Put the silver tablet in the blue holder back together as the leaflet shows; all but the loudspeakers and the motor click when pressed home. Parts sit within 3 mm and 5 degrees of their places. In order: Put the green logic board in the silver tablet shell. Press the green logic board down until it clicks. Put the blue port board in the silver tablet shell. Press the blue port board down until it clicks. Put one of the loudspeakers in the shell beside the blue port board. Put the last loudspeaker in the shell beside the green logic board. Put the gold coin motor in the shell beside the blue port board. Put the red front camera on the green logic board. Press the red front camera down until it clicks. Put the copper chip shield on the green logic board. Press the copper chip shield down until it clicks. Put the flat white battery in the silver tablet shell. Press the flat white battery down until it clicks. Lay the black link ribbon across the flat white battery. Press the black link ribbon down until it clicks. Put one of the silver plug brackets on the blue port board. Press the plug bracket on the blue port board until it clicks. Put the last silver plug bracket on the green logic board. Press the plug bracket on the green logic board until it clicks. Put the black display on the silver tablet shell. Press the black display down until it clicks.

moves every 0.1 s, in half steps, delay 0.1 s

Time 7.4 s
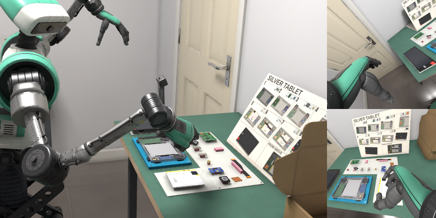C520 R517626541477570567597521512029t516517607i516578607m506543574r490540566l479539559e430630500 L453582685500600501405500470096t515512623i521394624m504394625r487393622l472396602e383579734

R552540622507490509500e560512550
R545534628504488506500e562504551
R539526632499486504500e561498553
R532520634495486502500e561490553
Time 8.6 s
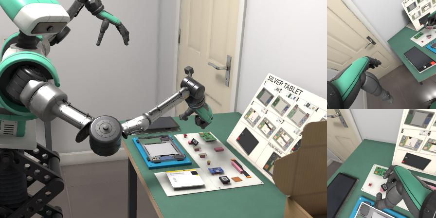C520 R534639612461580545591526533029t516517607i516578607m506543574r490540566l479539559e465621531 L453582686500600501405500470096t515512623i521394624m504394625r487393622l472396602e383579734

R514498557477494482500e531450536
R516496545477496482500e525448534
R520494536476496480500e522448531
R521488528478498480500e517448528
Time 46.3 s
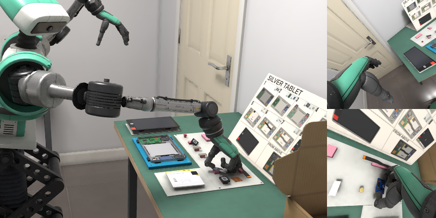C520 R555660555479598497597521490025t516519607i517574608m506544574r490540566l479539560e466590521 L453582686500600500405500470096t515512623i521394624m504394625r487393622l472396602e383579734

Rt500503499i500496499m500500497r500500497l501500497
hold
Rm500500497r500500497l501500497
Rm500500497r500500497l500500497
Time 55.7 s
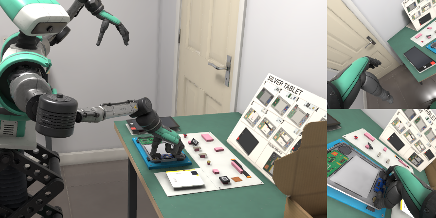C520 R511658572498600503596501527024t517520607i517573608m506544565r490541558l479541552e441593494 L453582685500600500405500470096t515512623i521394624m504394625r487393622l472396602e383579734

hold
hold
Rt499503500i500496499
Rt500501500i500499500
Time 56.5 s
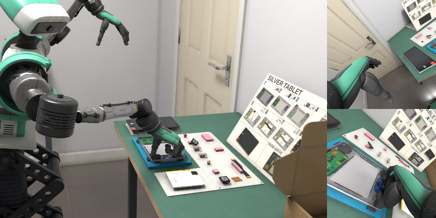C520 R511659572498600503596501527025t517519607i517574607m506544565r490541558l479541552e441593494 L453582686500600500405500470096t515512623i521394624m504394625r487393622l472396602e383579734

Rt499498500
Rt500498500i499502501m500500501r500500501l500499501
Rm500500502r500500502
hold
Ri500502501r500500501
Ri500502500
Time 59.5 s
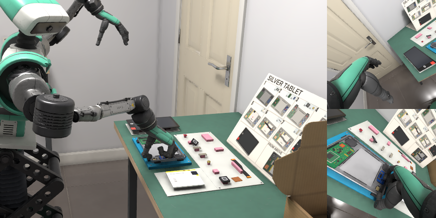C520 R504658569488599497596512527027t516517607i517575605m506543574r490540566l478539559e439593494 L452582686500600500405500470096t515512623i521394624m504394625r487393622l472396602e383579734

R496522499
R496526499i499506505
R494528498i498507506
Ri498508506
Ri498509506
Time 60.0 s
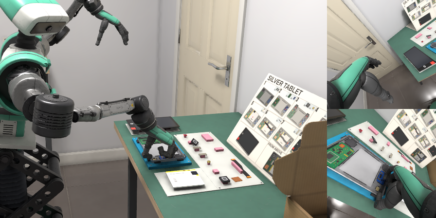C520 R504658569490599497596511527027t516517607i517574606m506543574r490540566l478539559e439593493 L452582686500600500405500470096t515512623i521394624m504394625r487393622l472396602e383579734

Rt499500500
R494524498t500504499i499502504
R494510498t501506500i500497503
R500492496i500497502
R516468487t501503500i501496501
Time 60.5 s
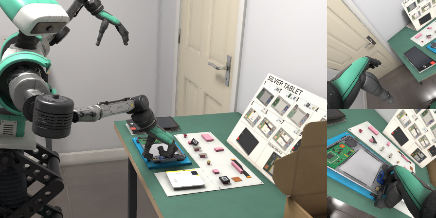C520 R504658569489599497596512527023t516521607i516574607m506543574r490540566l478539559e439593493 L452582686500600500405500470096t515512623i521394624m504394625r487393622l472396602e383579734

R538448474499498502500i500496500
R562454463501498496500i500497500
R578480452502500494500t499498500i500498500
R587498449502500494500t500501499i501496498m500500498r500500498l500501499
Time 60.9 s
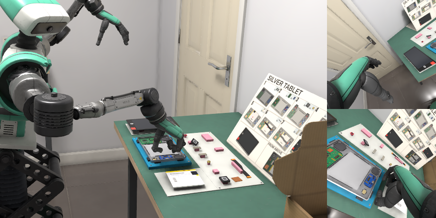C520 R511650564488599497595512528018t517523606i517570608m506543574r490540566l478539559e439592493 L452582686500600500405500470096t515512623i521394624m504394625r487393622l472396602e384579734

R590500448500500494500t500499500i500499500m500500501r500500499l500500501e523490513
R590498448501500492500t500503499i500498499m500500499l501500500e526490517
R588498447501500492500t500502501i499502501m500500501r500500501l501500501e526488517
R588502447503500493500e532496523
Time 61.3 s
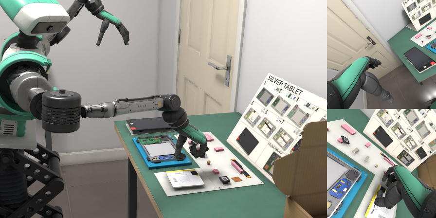C520 R531650552492600498596508528017t517524606i517567607m506543574r490540565l479539559e443590496 L453582685500600500405500470096t515512623i521394624m504394625r487393622l472396602e383579734

R590500448501500492500e532496523
R587502449501500492500i500501500
R580506452501500492500
R559512466
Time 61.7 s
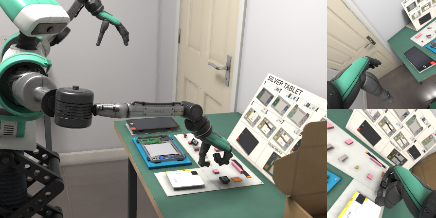C520 R549650542497600499596503529016t517525607i517569608m506543574r490540566l479539560e450589501 L453582686500600500405500470096t515512623i521394624m504394625r487393622l472396602e384580734

R532524479
R512518492
R503506499501500498500
R500500500
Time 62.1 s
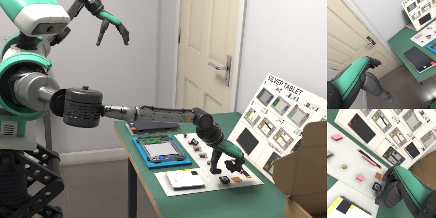C520 R556653538498600500596502529016t517525607i517569608m506543574r490540566l479539560e455591505 L453582685500600500405500470096t515512623i521394624m504394625r487393622l472396602e384580734

hold
R500502500
R500506500
R500514500
R498522499
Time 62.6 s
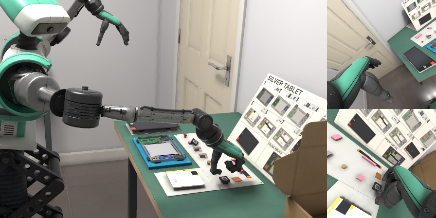C520 R556654538499600500596501529016t517525607i517569608m506543574r490540566l479539560e455591505 L453582686500600500405500470096t515512623i521394624m504394625r487393622l472396602e384580734

R498526499501500498500
R498522499
R500516500
hold
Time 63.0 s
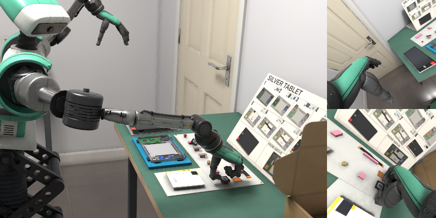C520 R556659538499600500596500529016t517525607i517569608m506543574r490540566l479539560e455592505 L453582686500600500405500470096t515512623i521394624m504394625r487393622l472396602e384580734

hold
hold
Rt501503499i500497500
Rt501505499i501495500
hold
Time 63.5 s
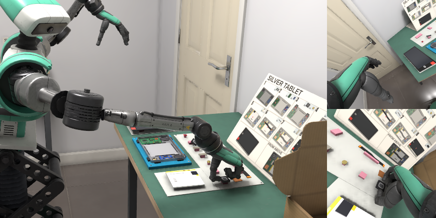C520 R556660538500600500596500529016t517525607i517569608m506543574r490540566l479539560e455592506 L453582686500600500405500470096t515512623i521394624m504394625r487393622l472396602e384580734

Rt500503500i500495500
Rt500499500i500499500
Rt500501499i500497498m500500498r500500498l500500498
Ri501497498m500500497r500500497
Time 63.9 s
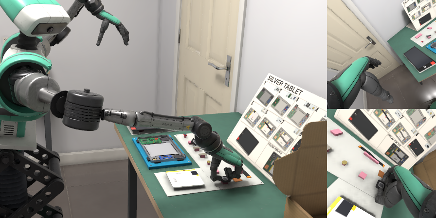C520 R556659538500600500596500529012t517528607i517565608m506543574r490540566l479539560e455592506 L453582686500600500405500470096t515512623i521394624m504394625r487393622l472396602e384580734

Rt501504498i501496498m500500497l500500497
Rt500504499m500500497r500500497
Rm500500497r500500497l501500498
Rm500500497r500500497l501501498
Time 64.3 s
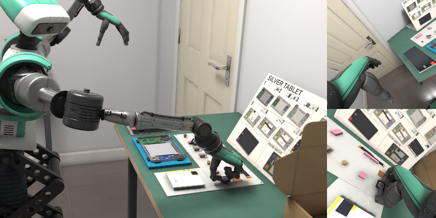C520 R556659538500600500596500529011t518528606i518565607m506544570r490540562l479539556e455592506 L453582686500600500405500470096t515512623i521394624m504394625r487393622l472396602e384580734

Rm500500497r500500497l500501498
hold
R500492500m500500497r500501498l500501498
R499476502
R488460513
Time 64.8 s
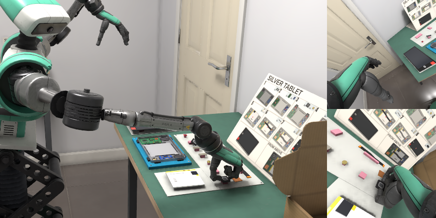C520 R556659538499600500596500529011t517528607i518565607m506544566r490540559l479540554e455592505 L453582686500600500405500470096t515512623i521394624m504394625r487393622l472396602e384580734

R468452532499500497500t500504498i500496499m500501499r499501499
R449460553500500494500
R436478567503500493500e464492471
R430494573503500493500e470496477
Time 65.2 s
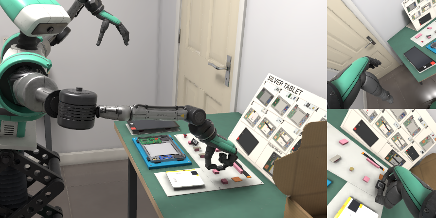C520 R551651544502600500596498528012t517528607i517565608m506544564r490541558l479541553e451591502 L453582686500600500405500470096t515512623i521394624m504394625r487393622l472396602e384580734

R429500575502500494500
R427502574502500494500
R429504575502500494500
R429504575503500493500
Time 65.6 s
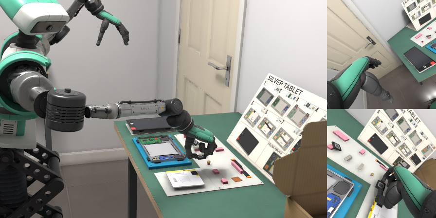C520 R536650559507600502596493528012t517528607i517565608m506545564r490541558l479541553e445590497 L453582685500600500405500470096t515512623i521394624m504394625r487393622l472396602e383579734

R431506574502500494500
R444514559502498494500
R466524536
R486526514
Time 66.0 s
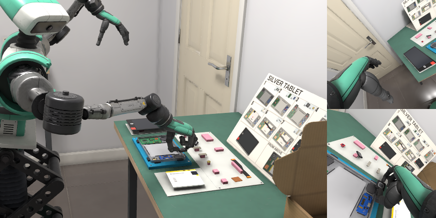C520 R524651572512599503595488528012t517528607i517565608m506545564r490541558l479541553e444592497 L453582686500600500405500470096t515512623i521394624m504394625r487393622l472396602e383579734

R497516503
hold
hold
hold
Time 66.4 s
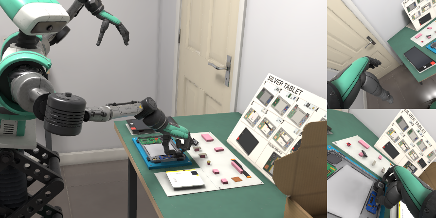C520 R521655575513599503595487529012t517528607i517565608m506545564r490541558l479541553e445592497 L453582685500600500405500470096t515512623i521394624m504394625r487393622l472396602e383579734

R500500500506500502500
R501502498512500503500
R499506497518500503500
R500510496520498504500
R499510497514498503500
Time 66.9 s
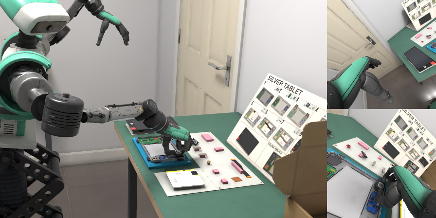C520 R521656575511599510595487528012t517528607i517565608m506545564r490541558l479541553e443593496 L453582686500600500405500470096t515512623i521394624m504394625r487393622l472396602e383579734

R500510500
R500506500
hold
hold
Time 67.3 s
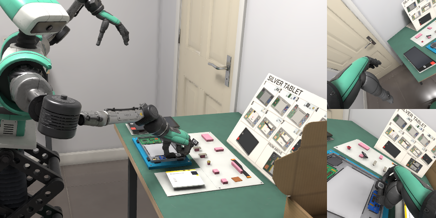C520 R521658575509598516595486528012t517528607i517565608m506545564r490541558l479541553e442594495 L453582686500600500405500470096t515512623i521394624m504394625r487393622l472396602e383579734

hold
R500500500t500502499i500498499
Rt499500500i500499500
Rt500499500i500501500
Rt500498500i500502500
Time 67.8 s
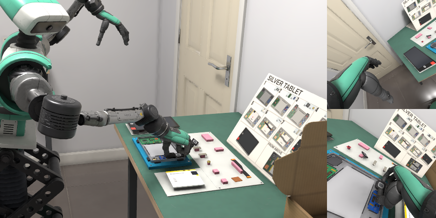C520 R521658575509598516595486528012t517528607i517565608m506545564r490541558l479541553e442594495 L453582686500600500405500470096t515512623i521394624m504394625r487393622l472396602e383579734

Rt500497500i500503500
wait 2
Rt500498500
Rt499498500
hold
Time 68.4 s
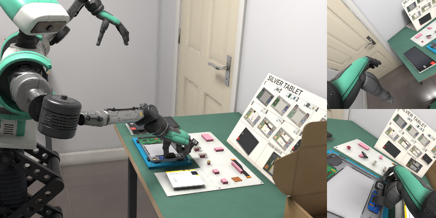C520 R521658575509598516595486528015t518526606i517568608m506545564r490541558l479541553e442594495 L453582686500600500405500470096t515512623i521394624m504394625r487393622l472396602e383579734

hold
R499484502502498501500t499495501i499503500m500499503r500500502l500500502
R502470505502496501500m500499506r500499504l500499504
R508464516502484505500t499497500m500499507l500499503
R517474528503472510500t500501499i500501499m500500506e527482518
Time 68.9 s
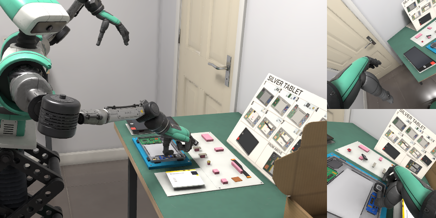C520 R522654576508598517595487530021t517521607i517571608m506543568r490541561l478540555e442593495 L453582685500600500405500470096t515512623i521394624m504394625r487393622l472396602e383579734

R524484542504464510500m500500504r500500502l500500502
R528492548506464511500
R525496549506464511500r500500502
R524498546506464511500m500500501r500500502l501500501
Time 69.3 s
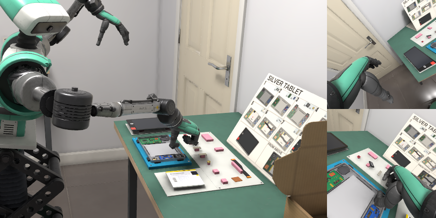C520 R525652583497598520587492549020t517523606i517571607m506543573r490540563l478540557e449590500 L453582686500600500405500470096t515512623i521394624m504394625r487393622l472396602e383579734

R523498544504464510500r500500502
R523500546504464510500r500500502
R524500546506464511500l500499501
R524500546506462511500
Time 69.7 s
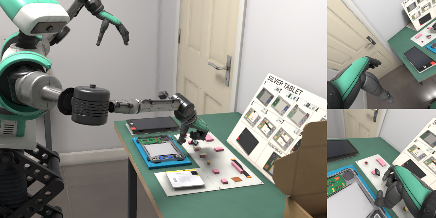C520 R530651594482596521570497571020t517523606i517571607m506543574r490540565l479540558e459591510 L453582685500600501405500470096t515512623i521394624m504394625r487393622l472396602e383579734

R524500548506462511500
R525500551504464510500
R525504549504464510500
R524508546504466510500
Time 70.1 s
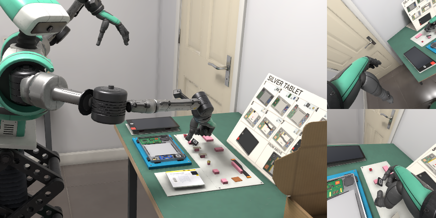C520 R535651603469593518549499587020t517523606i517571607m506543574r490540566l478539559e469595526 L453582685500600501405500470096t515512623i521394624m504394625r487393622l472396602e383579734

R515514532503474508500
R508516516502484505500
hold
hold
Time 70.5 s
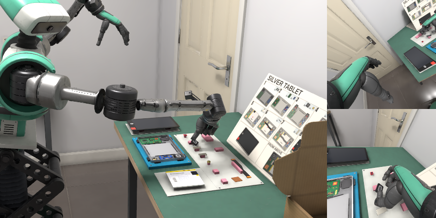C520 R538654609461591515534499594020t517523606i517571607m506543574r490540566l478539559e475600545 L453582686500600500405500470096t515512623i521394624m504394625r487393622l472396602e383579734

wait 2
R500500500500500500500
hold
R500504500
R501508498
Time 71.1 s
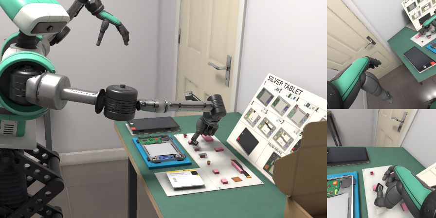C520 R538654609461591515534499594020t517523606i517571607m506543574r490540566l478539559e475600546 L453582686500600500405500470096t515512623i521394624m504394625r487393622l472396602e383579734

R499516497
R498524499498500499500
R500526500
R500520500e501502507
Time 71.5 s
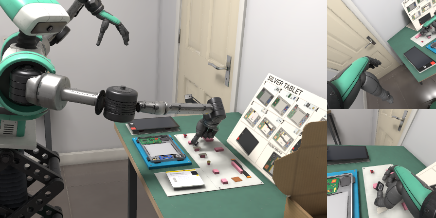C520 R538657609461591514534500594020t517523606i517571607m506543574r490540566l478539559e475602547 L453582686500600500405500470096t515512623i521394624m504394625r487393622l472396602e383579734

R500512500
hold
hold
hold
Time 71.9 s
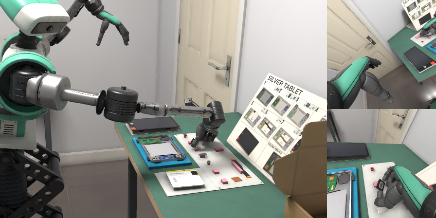C520 R538660609461591514534500594020t517523606i517571607m506543574r490540566l478539559e475602548 L453582686500600500405500470096t515512623i521394624m504394625r487393622l472396602e383579734

Rt501504500i501495500
hold
Ri500495500
Rt500502500i500495500
Rt500499500i500499500
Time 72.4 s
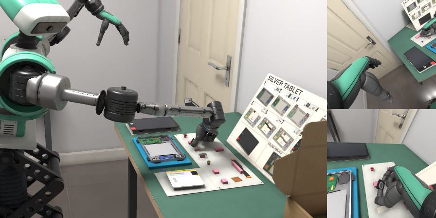C520 R538660609461591514534500594015t517526606i517567608m506543574r490540566l478539559e475602548 L453582686500600500405500470096t515512623i521394624m504394625r487393622l472396602e383579734

Rt500502499i501497498m500500497r500500498l501500498
Rr500500497
Rt500504499i501496499m500500497l501501497
Rm500500497r500500497
Rm500500497r500500497l500500498
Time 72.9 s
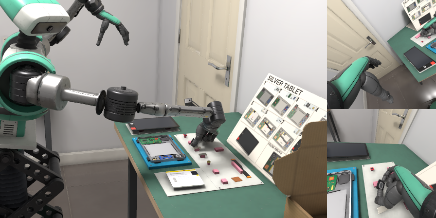C520 R538660609461591514534500594014t517526606i518567607m506543571r490540563l479539557e475602548 L453582686500600500405500470096t515512623i521394624m504394625r487393622l472396602e383579734

Rm500500497l500500498
R497490501i500495498m500500497r500500497l500500498
R496470500
R488456502502494494500m500500497r500501498l500501498
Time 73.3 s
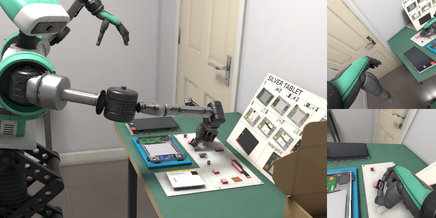C520 R538660609461591514534500594014t517526606i518567608m506543568r490540561l479540555e475602548 L453582686500600500405500470096t515512623i521394624m504394625r487393622l472396602e383579734

R474458505505482487500
R457472506507472481500
R448484507509468478500m500501499r500501499
R443492507509468478500
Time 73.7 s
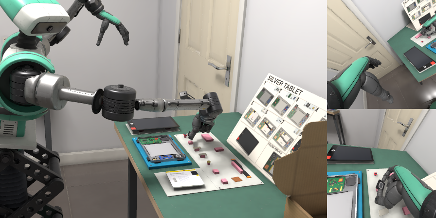C520 R534653610466593513526496596014t517526607i517567608m506543565r490541558l478541553e474599540 L453582686500600500405500470096t515512623i521394624m504394625r487393622l472396602e383579734

R443496507509468478500e486494455
R443498507509468478500
R443498507509468478500
R443502507508468480500
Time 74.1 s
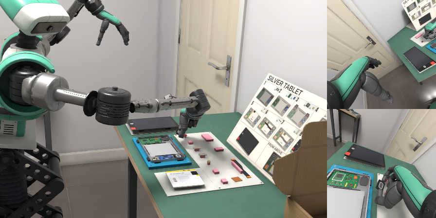C520 R523652611478597512503488599015t517526607i517567608m506544564r490542558l478541552e471598530 L453582685500600500405500470096t515512623i521394624m504394625r487393622l472396602e383579734

R445506508508470480500
R455514505507474481500
R471518503505482487500
R488516502503490493500
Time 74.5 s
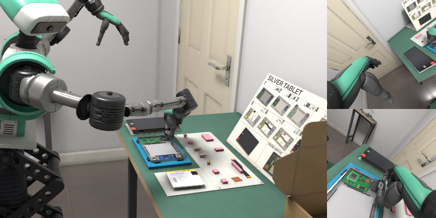C520 R511653613492599515477483596015t517526607i517567608m506544564r490542558l478541552e468599524 L453582686500600500405500470096t515512623i521394624m504394625r487393622l472396602e383579734

R497510501
R500504500
R500500500499500502500
hold
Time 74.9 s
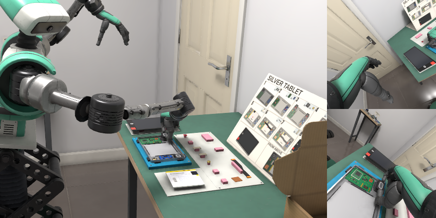C520 R510655613494599516472483594015t517526607i517567608m506544564r490542558l478541552e467601523 L453582686500600500405500470096t515512623i521394624m504394625r487393622l472396602e383579734

hold
R498504499501498496500
R499510497501496492500
R499514497
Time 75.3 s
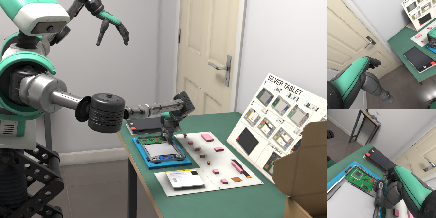C520 R510655613494599516472483594015t517526607i517567608m506544564r490542558l478541552e467601523 L453582686500600500405500470096t515512623i521394624m504394625r487393622l472396602e383579734

R498512499
R498508499e500496500
hold
R500500500
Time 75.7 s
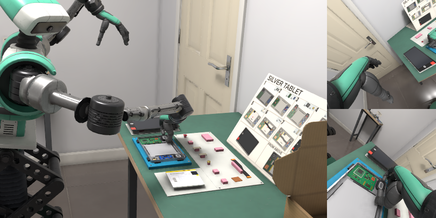C520 R510658613497599516469484594015t517526607i517567608m506544564r490542558l478541552e467601523 L453582686500600500405500470096t515512623i521394624m504394625r487393622l472396602e383579734

hold
hold
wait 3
R500502500
hold
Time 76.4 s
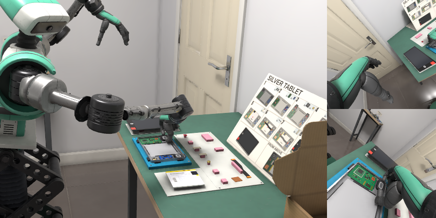C520 R510658613497599516469484594015t517526607i517567608m506544564r490542558l478541552e467601523 L453582686500600500405500470096t515512623i521394624m504394625r487393622l472396602e383579734

hold
Rt499502499i501496499r500501500
Rt500501500i500499500r500501500
Rt500499500i500501500r500499500
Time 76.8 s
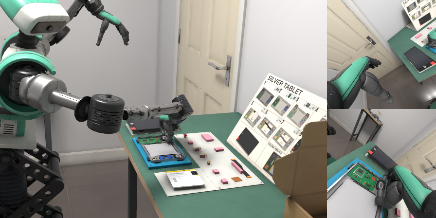C520 R510658613497599516469484594015t517526606i517567608m506544564r490542558l478541552e467601523 L453582686500600500405500470096t515512623i521394624m504394625r487393622l472396602e383579734

Rt500498500r500499500
Rt500497500i500503500
hold
hold
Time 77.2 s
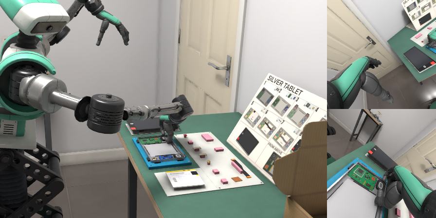C520 R510658613497599516469484594016t517525606i517567608m506544564r490541558l478541552e467601523 L453582686500600500405500470096t515512623i521394624m504394625r487393622l472396602e383579734

Ri499502500
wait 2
R500480500t500505500i501496500m500499510r500499508l501498507
R505462493500502500500
R525456469497510501500i501495500
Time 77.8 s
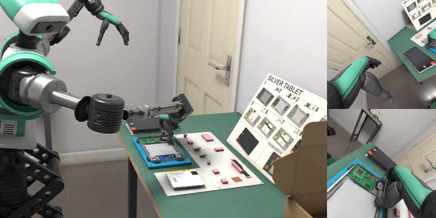C520 R510656613497599516469484594015t517526606i517568608m507543569r490540562l479539556e467601523 L453582686500600500405500470096t515512623i521394624m504394625r487393622l472396602e383579734

R547466443493520501500t500502500i500495500l500500502
R563480424491528501500e486480475
R570492418491530501500t500502500e489484480
R571498414491530501500t500503500e493490486
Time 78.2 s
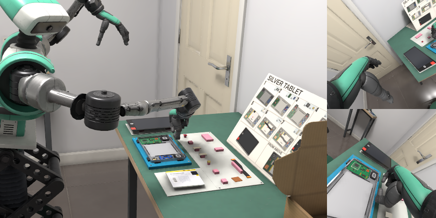C520 R520650601498599512484488598009t517529606i518562608m506543574r490540566l479539560e465597519 L453582686500600500405500470096t515512623i521394624m504394625r487393622l472396602e383579734

R571500414488530502500t500500499i500498499e493492491
R570500416488530502500t500502499i501496499m500500497r500500497l500500498e497494497
R570498418489530500500t500499500i500499500m500500501r500500501l501500500e505494504
R570500418489530500500t500502500i500499500m500500499r500500499l500500499e505496509
